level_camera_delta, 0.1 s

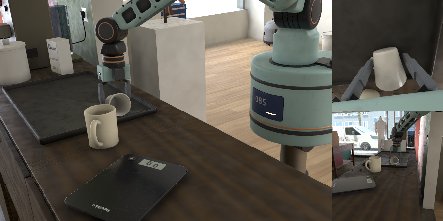R -182 408 1096, -6 100 -6, 86 8 50, 71. Camera 437, -2 37 93, 100 6 0

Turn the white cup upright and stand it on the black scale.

R498500501539503525500
